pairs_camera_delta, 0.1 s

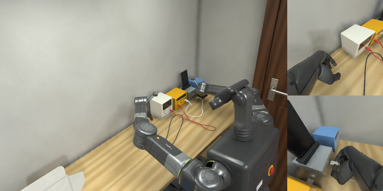R 379 7 1834, -38 51 77, 73 -34 59, 1, tips 17 35 105, 18 57 108, 6 45 63, -10 43 56, -22 42 51. L 38 137 1545, 45 72 53, 46 32 -83, 14, tips 15 -27 124, 15 -68 125, 6 -43 74, -10 -40 66, -22 -39 60. Base. Camera 1012, -7 -85 -52

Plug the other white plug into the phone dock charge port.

R: position x=-6 y=+0 z=+4 rotation rx=+4.4 ry=-1.7 rz=-0.8 grip=-1 thumb thumb_x=+4 thumb_y=+17 thumb_z=-8 index index_x=+4 index_y=-17 index_z=-11 middle middle_x=+0 middle_y=+0 middle_z=+0 ring ring_x=+0 ring_y=+0 ring_z=+0 little little_x=+0 little_y=+0 little_z=+1 | L: position x=+0 y=+0 z=+1 rotation rx=+0.0 ry=+0.0 rz=+0.0 grip=+1 thumb thumb_x=+0 thumb_y=+1 thumb_z=+0 index index_x=-1 index_y=+0 index_z=+0 middle middle_x=+0 middle_y=+0 middle_z=+0 ring ring_x=+0 ring_y=+0 ring_z=+0 little little_x=+0 little_y=+0 little_z=+0
